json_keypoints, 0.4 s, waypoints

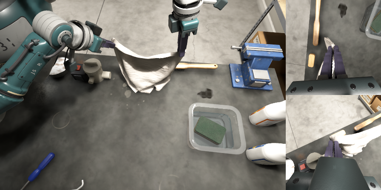R 163 229 1004, -25 59 -77, 96 26 -11, 3. L 337 389 1005, 9 7 -99, 89 -46 5, 4. Camera 539 72 1411, -35 27 -90, 63 78 -1
{"right": {"points": [192.7, 157.9, 1095.6, 151.8, 226.0, 1005.0, 173.6, 232.0, 1002.5]}, "left": {"points": [326.7, 381.3, 1124.3, 348.2, 383.7, 1005.6, 326.8, 394.8, 1004.4]}}

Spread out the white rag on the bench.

{"right": {"points": [169.1, 159.9, 1137.7, 119.7, 236.5, 1059.1, 138.9, 242.3, 1055.3]}, "left": {"points": [291.8, 420.6, 1180.6, 311.1, 415.4, 1061.8, 293.5, 425.6, 1060.3]}}
